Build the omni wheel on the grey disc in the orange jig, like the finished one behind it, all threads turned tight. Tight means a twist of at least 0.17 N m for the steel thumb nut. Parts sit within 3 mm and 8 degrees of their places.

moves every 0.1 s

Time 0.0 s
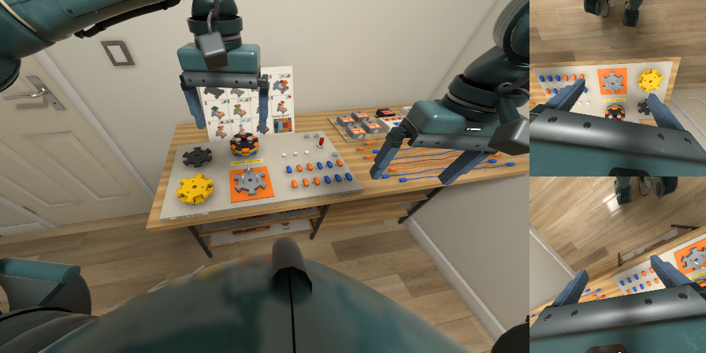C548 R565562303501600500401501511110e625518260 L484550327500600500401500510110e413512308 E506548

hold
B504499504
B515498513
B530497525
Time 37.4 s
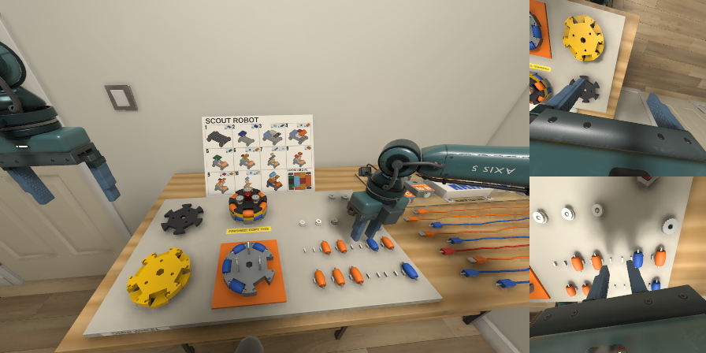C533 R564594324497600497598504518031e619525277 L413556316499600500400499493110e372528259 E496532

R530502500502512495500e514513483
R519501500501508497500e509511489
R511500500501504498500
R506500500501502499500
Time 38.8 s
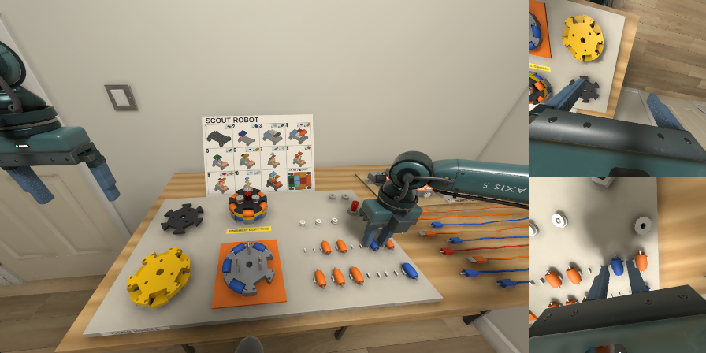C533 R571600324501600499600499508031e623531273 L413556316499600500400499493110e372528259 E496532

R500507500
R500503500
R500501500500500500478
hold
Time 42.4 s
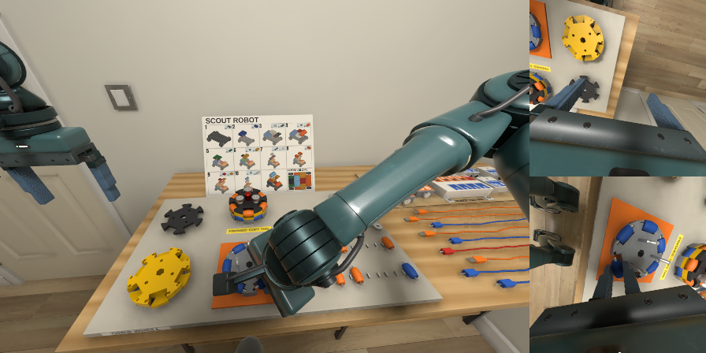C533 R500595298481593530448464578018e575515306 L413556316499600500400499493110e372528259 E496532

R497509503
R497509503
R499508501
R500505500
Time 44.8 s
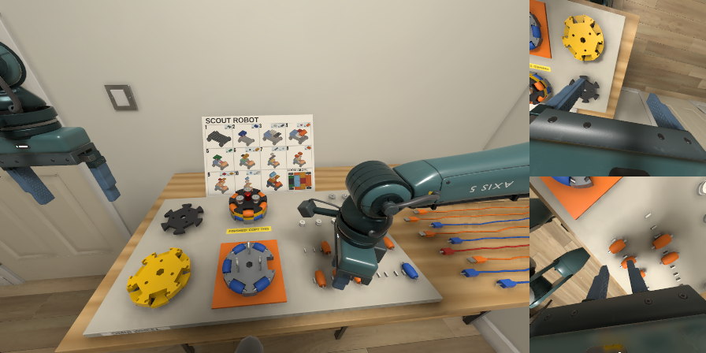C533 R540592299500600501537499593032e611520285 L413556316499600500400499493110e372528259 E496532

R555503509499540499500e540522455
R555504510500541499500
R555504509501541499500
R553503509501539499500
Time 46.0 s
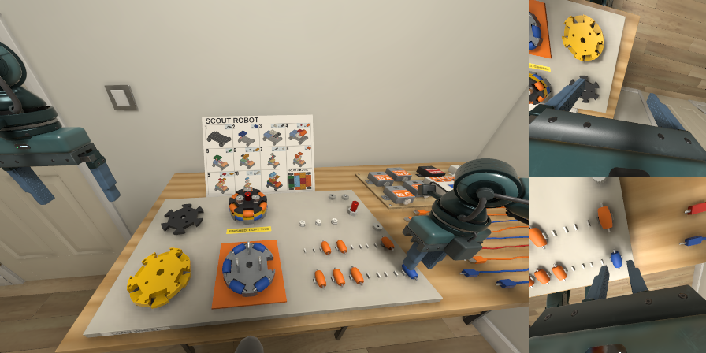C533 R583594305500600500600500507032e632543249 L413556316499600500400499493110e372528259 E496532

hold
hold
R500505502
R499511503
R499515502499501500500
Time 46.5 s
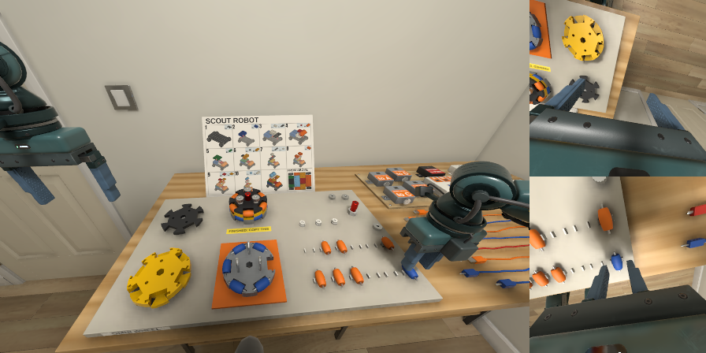C533 R583597306500600500600500507032e632542250 L413556316499600500400499493110e372528259 E496532

R500515501
R500511500500500500500
R500507500
R500503500
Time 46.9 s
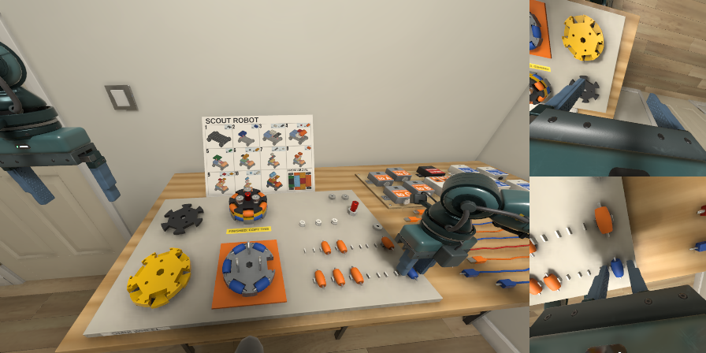C533 R583602306500600499600500506032e632543251 L413556316499600500400499493110e372528259 E496532

R500501500500500500478
hold
hold
hold
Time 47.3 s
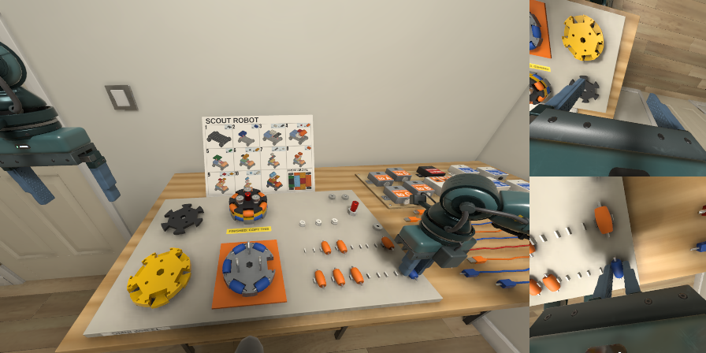C533 R583602306500600499600500506019e632543251 L413556316499600500400499493110e372528259 E496532

R500499500
R500494500
R498488500
R487482501500500502500
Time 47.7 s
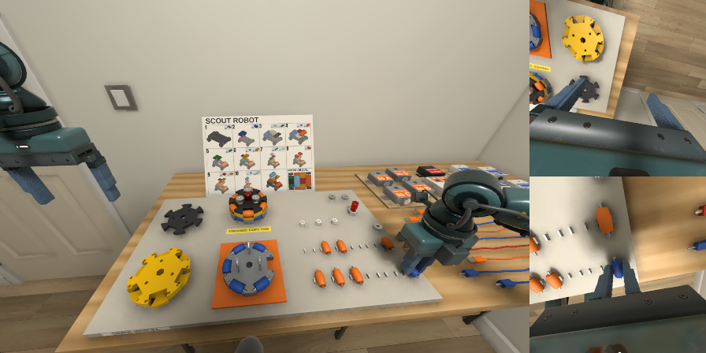C533 R582599306500600499600500506018e632542251 L413556316499600500400499493110e372528259 E496532

R473480502500500504500
R456487503499500506500
R444495503499500508500
R438499503499499509500e482478541
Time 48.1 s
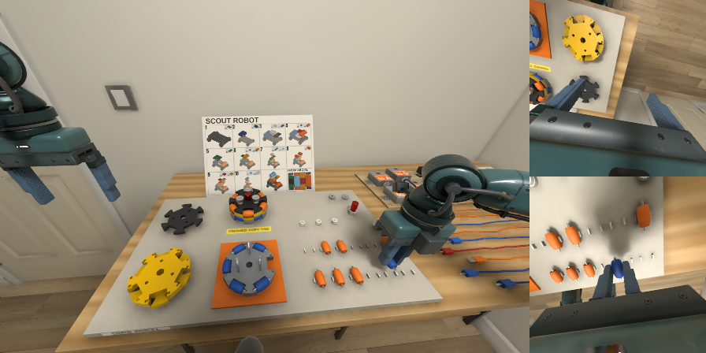C533 R565594307493600499600507506018e628535263 L413556316499600500400499493110e372528259 E496532

R437499503500499509500e477477542
R437499503500500509500e474480541
R437499503499500510500e471486540
R437499503499500510500e467488539
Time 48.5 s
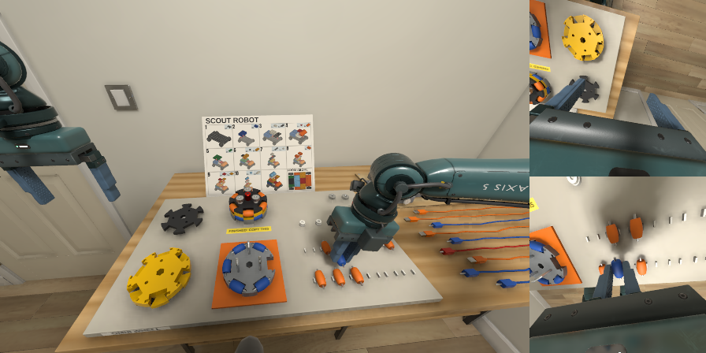C533 R538593309480598498598520507018e617526281 L413556316499600500400499493110e372528259 E496532

R438498503499500510500
R443498503500500509500
R449499503500500508500
R462501502500500506500
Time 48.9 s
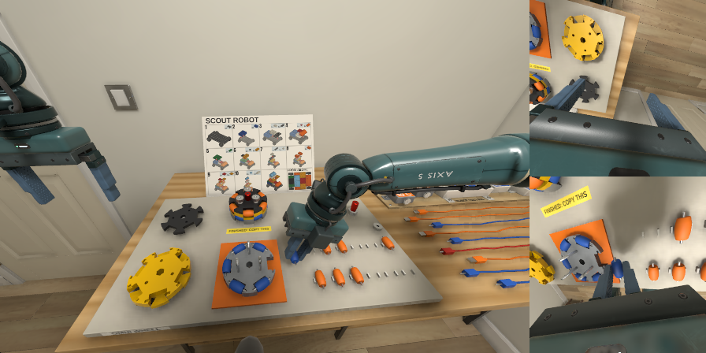C533 R514592310469595497595531507018e602524296 L413556316499600500400499493110e372528259 E496532

R475503502500500504500
R487505501 L500500500
R495505501
R499504500
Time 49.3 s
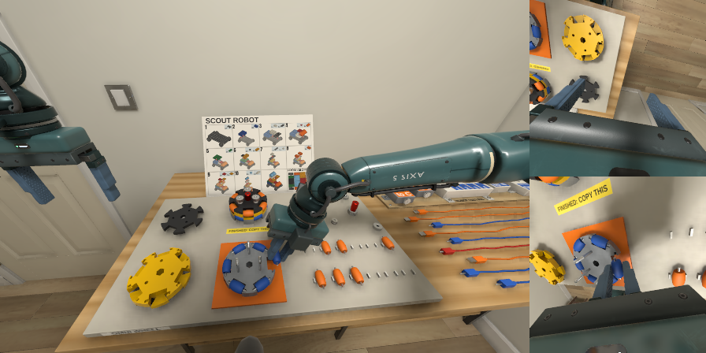C533 R507594311465594497594535507018e597525300 L413556316499600500400499493110e372528259 E496532

hold
hold
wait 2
R497504500
R495508499
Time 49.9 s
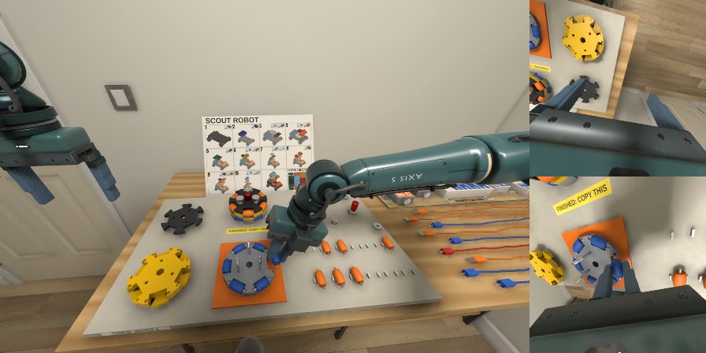C533 R506595311465594497594535507018e596525300 L413556316499600500400499493110e372528259 E496532

R495510499e493500504
R496509499
R498507500
R499506500
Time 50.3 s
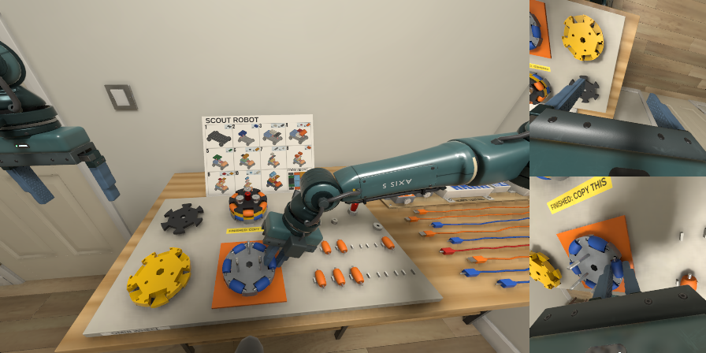C533 R505599311465594497594535507018e594525302 L413556316499600500400499493110e372528259 E496532

hold
R500501500
hold
hold
R500501500500500500510 L503504498500500500486
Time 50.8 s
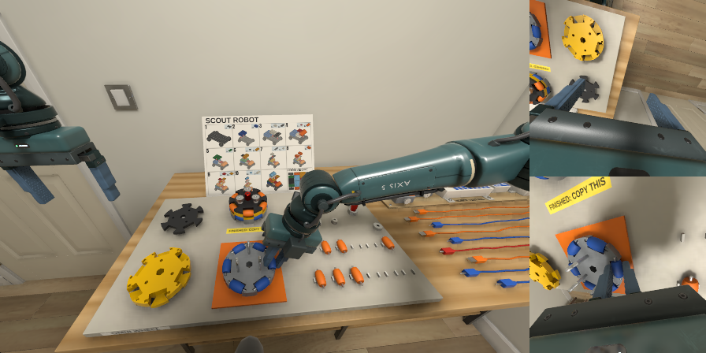C533 R504600311465594497593535507018e594526302 L413556316499600500400499493110e372528259 E496532

R500501500500500500505 L508509496500501500500
L515517493500503500500
L522524489500505500500
R500500500 L527530487500506500500e499505501
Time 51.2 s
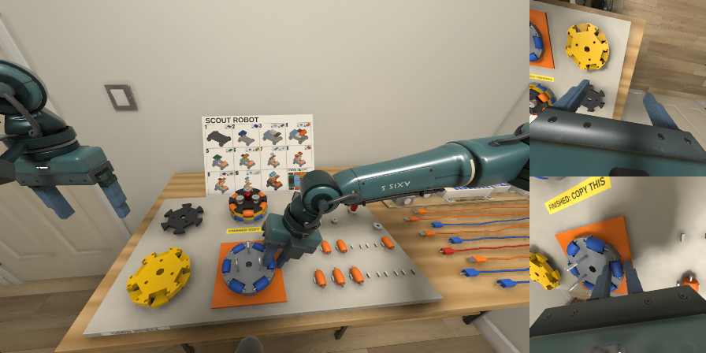C533 R504600311465594497593535507023e594526302 L420565312499600500400499499096e371530259 E496532

R500499500 L530533485500506500500e500504503
R502495500 L531534485500506500500e502505507
R505489500500500499508 L530534485500506500500e504505510
R510480501 L529532485500506499500
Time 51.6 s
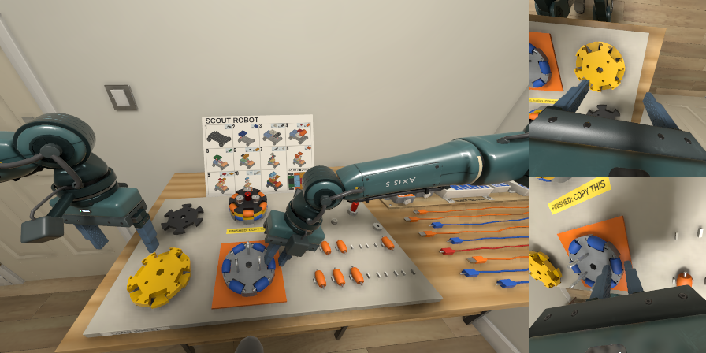C533 R506596311466594497594534507029e595525301 L434580305499600500400499508096e372532262 E496532

R516475502500500499500 L527529486499506499500
R531484506500500497500 L520523490499504500500
R545496510500500494500 L514516493500503500500
R551502511501500493500 L509509496
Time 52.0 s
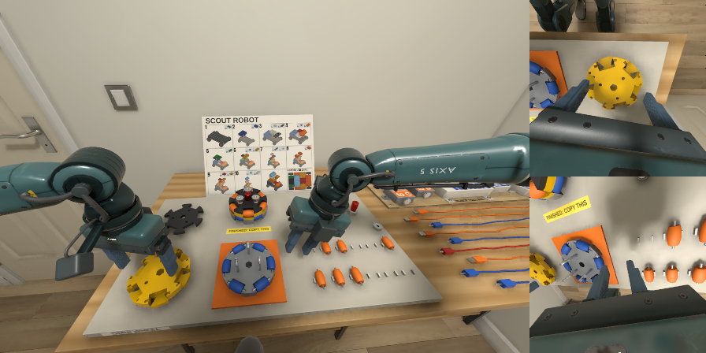C533 R521591313471596497596529507031e605524293 L442589301499600499401499514096e375535267 E496532

R552503510501500492500e526503476 L505505498500501500500
R552504510500500492500e523503476 L502502499
R552503512501500492500
R552503512501500492500
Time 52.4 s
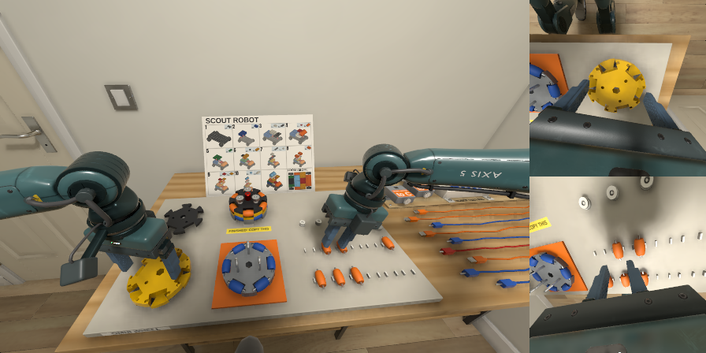C533 R544592318482598499598518507031e616526282 L443590301499600499401499515096e375535268 E496532

R552503511501500492500
R552503510500500492500
R552503510500500492500
R549503511501500492500e511505482
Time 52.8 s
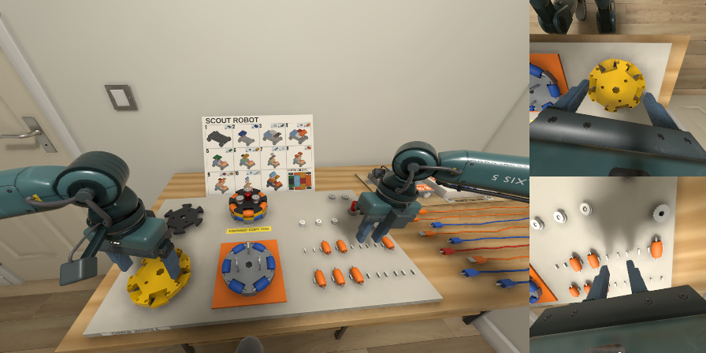C533 R566594322493600499599507507031e624531272 L443590301499600499401499515096e375535268 E496532

R545502510501500493500
R535501507501500494500
R525501505500500496500
R515501504500500497500
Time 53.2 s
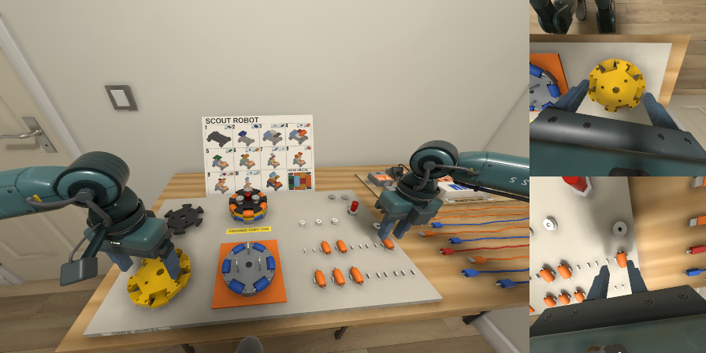C533 R580594325500600499600500507031e627533267 L443590301499600499401499515096e375535268 E496532

R508501502
R503500501
hold
hold
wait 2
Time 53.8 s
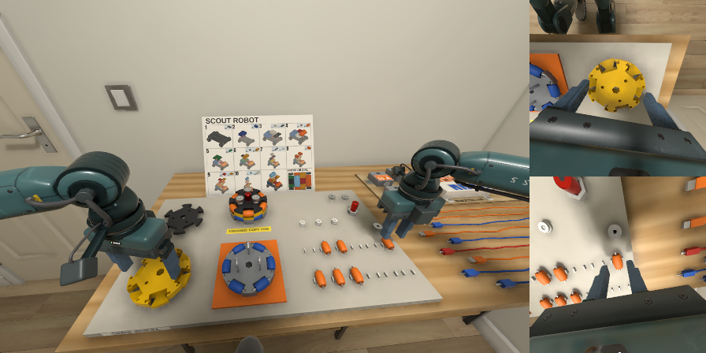C533 R582594325501600499600499508031e627533267 L443590301499600499401499515096e375535268 E496532

L501503504
L501506507
L501511508
L501514507
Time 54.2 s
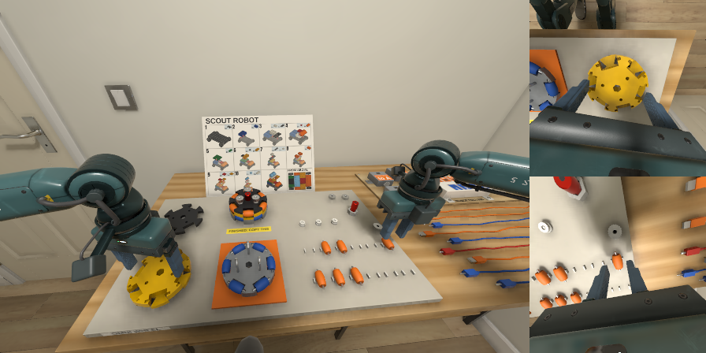C533 R582594325501600499600499508031e627533267 L443592303499600499401499515096e376536270 E496532

L501514504
L501513501
L500510500
L500506500
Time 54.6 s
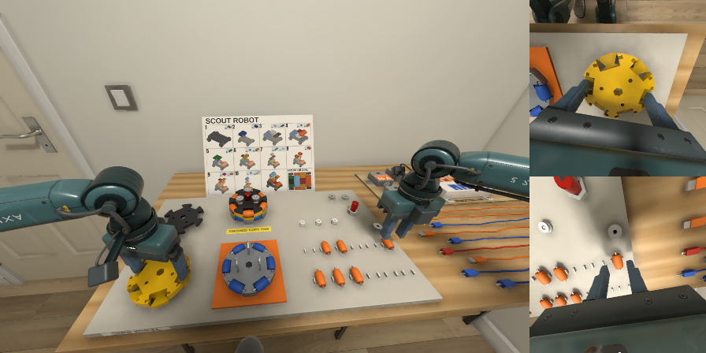C533 R582594325501600499600499508031e627533267 L443598304499600499401499515096e376538271 E496532

L500503500
L500501500501500500474
hold
hold
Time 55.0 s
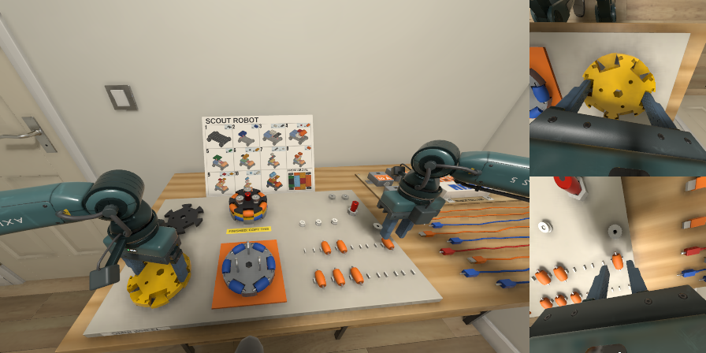C533 R582594325501600499600499508031e627533267 L443599304499600500401499515087e376539271 E496532

hold
hold
hold
L500499500
L500494500
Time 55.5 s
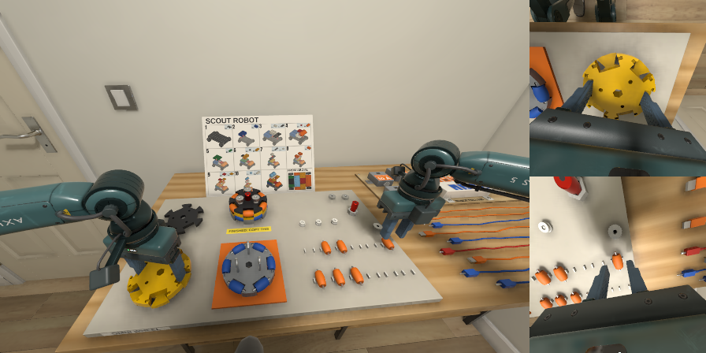C533 R582594325501600499600499508031e627533267 L443599304499600500401499515082e376539271 E496532

L500487500
L500476500
L503466500e502483500
L517465502500503500500
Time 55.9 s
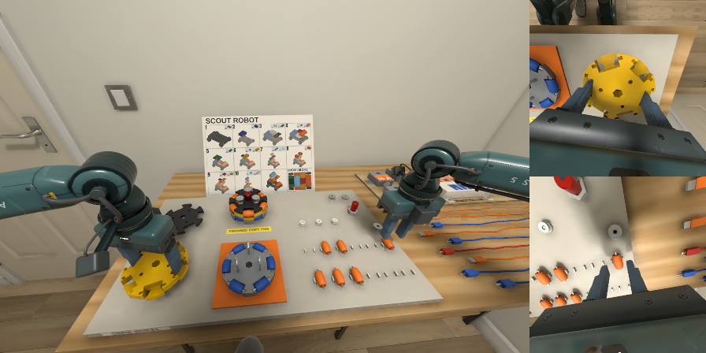C533 R582594325501600499600499508031e627533267 L443591304499600500401499515082e377534270 E496532

L534471504499507500500
L547483507499509500500
L554494508500510500500
L557500507500510499500e545491538
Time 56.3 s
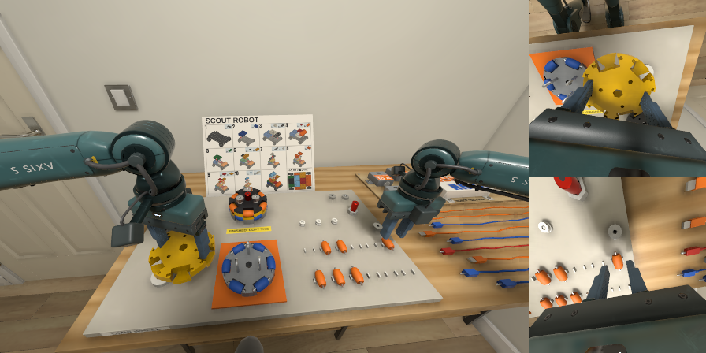C533 R582594325501600499600499508031e627533267 L462581307499600500404499527082e391528286 E496532

L556500507500510499500e547492533
L551500506501509499500e545495527
L543500506501508499500e538497520
L532500505500506500500
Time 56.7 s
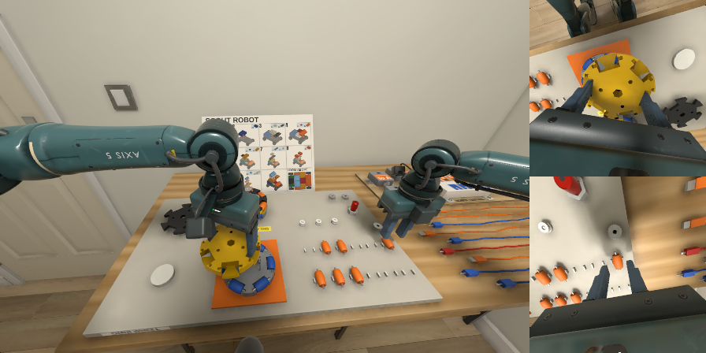C533 R582594325501600499600499508031e627533267 L484581309499600500408499540082e410525298 E496532

L521501503500504500500
L511503501
L504504500
hold
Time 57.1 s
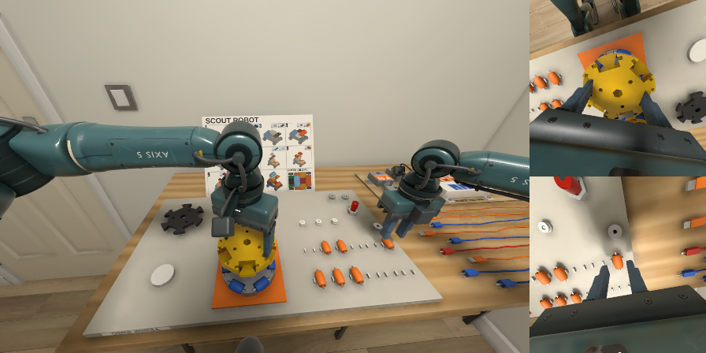C533 R582594325501600499600499508031e627533267 L491582310499600500410499543082e416526300 E496532

hold
hold
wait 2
L500502501
L500503501
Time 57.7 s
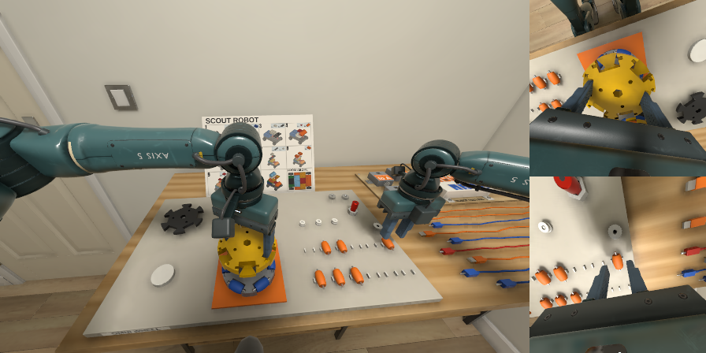C533 R582594325501600499600499508031e627533267 L491583310499600500410499543082e416526300 E496532

L500503500
L500502500
L500503500
L500505500
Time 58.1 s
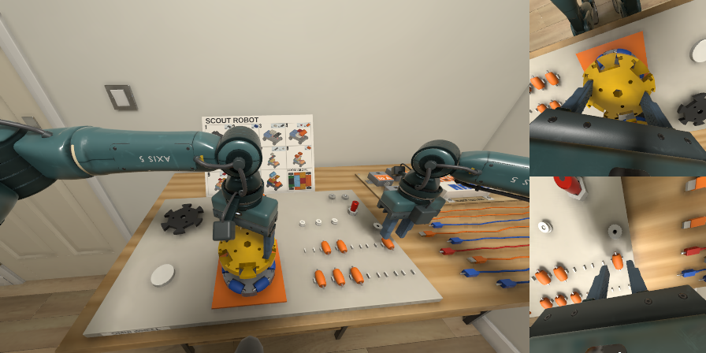C533 R582594325501600499600499508031e627533267 L491584310499600500410499543082e416527301 E496532

L500505500
L500506500
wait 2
L500504500
L499502500
R500500500
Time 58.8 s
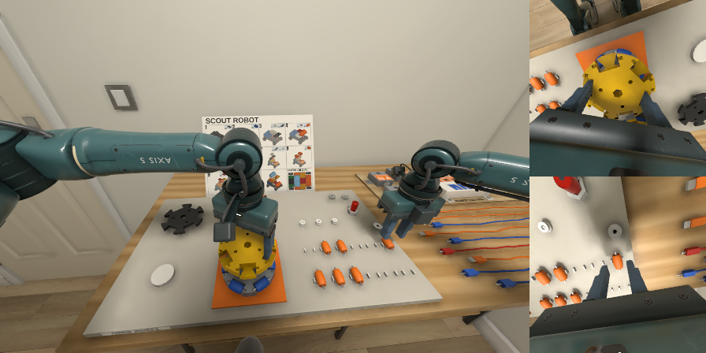C533 R582594325501600499600499508031e627533267 L491584310499600500410499543082e416527301 E496532

hold
hold
L500502499
hold
L501502500
L500502500
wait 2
L499499500
L499497500
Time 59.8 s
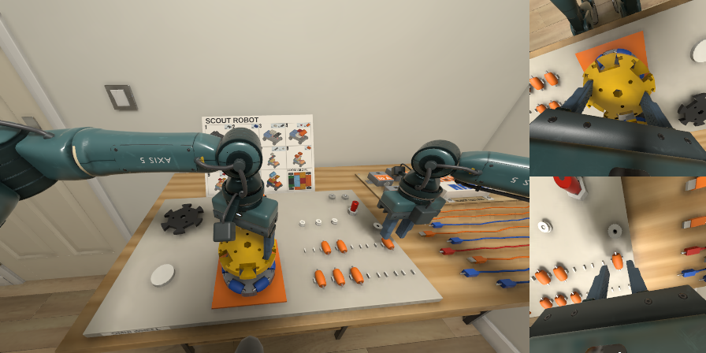C533 R582594325501600499600499508031e627533266 L490584310499600500410499543082e416527301 E496532

L500495500
L500495500
hold
L500498500
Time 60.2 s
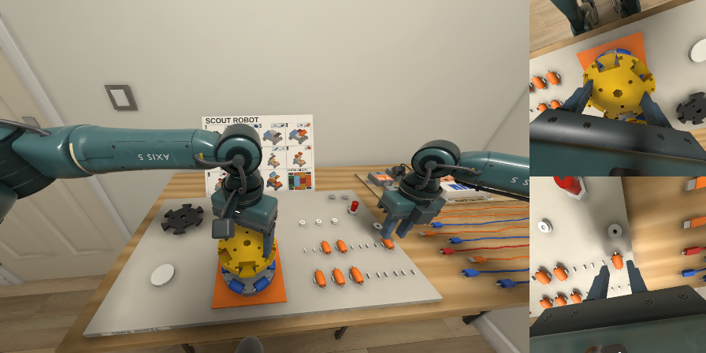C533 R582594325501600499600499508031e627533267 L490583310499600500410499543082e416527300 E496532

hold
hold
hold
L500502500
L500504500
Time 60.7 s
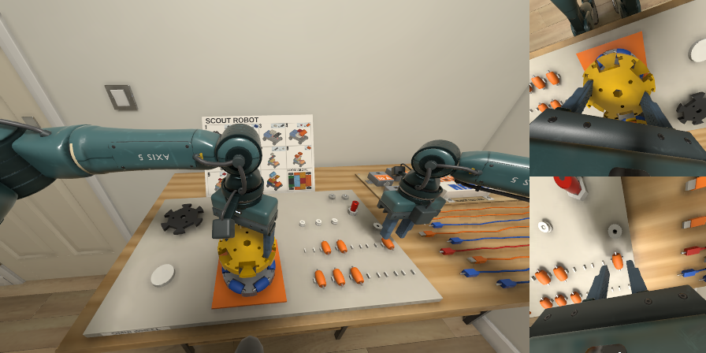C533 R582594325501600499600499508031e627533267 L490583310499600500410499543082e416527300 E496532

L500505500
L500505500
L500505500
L500506500
hold
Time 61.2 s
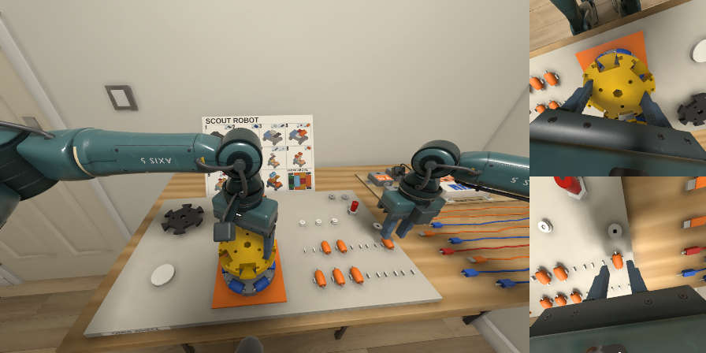C533 R582594325501600499600499508031e627533267 L491585311499600500410499543082e416527301 E496532

hold
L500504500
L500503500
L499502500
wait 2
L500502499
L501502499
L501502500
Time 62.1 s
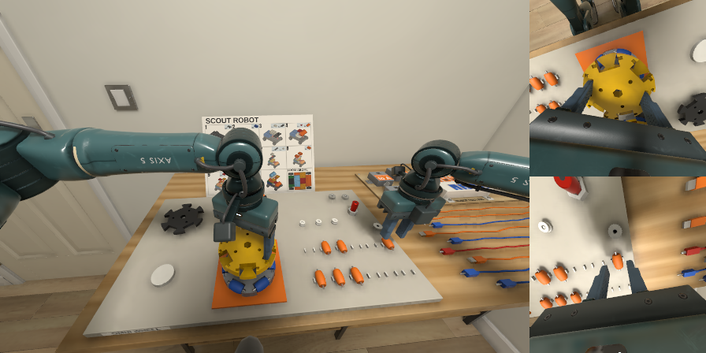C533 R582594325501600499600499508031e627533267 L491585310499600500410499543082e416527301 E496532

hold
L500502500
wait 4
L500502501
L500502502
L499502501
L498502500
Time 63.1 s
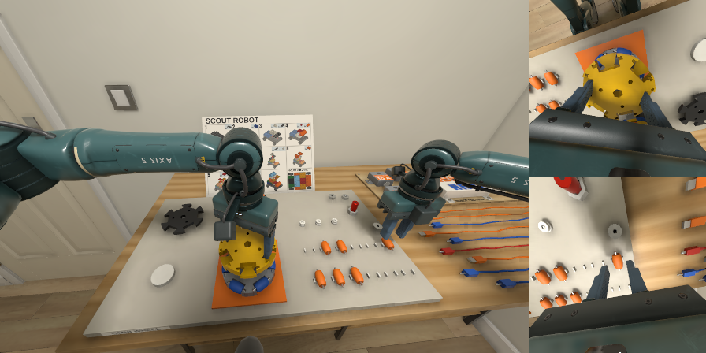C533 R582594325501600499600499508031e627533267 L491585311499600500410499543082e416528301 E496532

L498502498
L498502497
L500502497
L502502498
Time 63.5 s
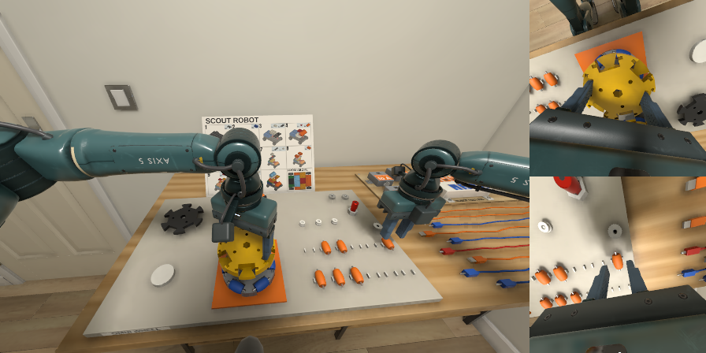C533 R582594325501600499600499508031e627533267 L490585310499600500410499543082e416528301 E496532

L503502500
L502500502
L500500502
L500500502
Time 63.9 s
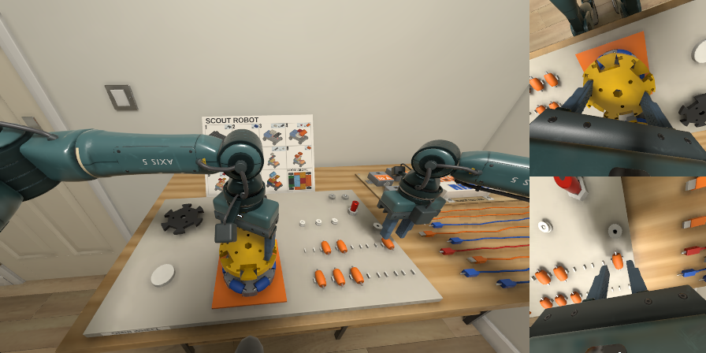C533 R582594325501600499600499508031e627533267 L491585310499600500410499543082e417528301 E496532

L499500502
L499499501
L499499500
hold
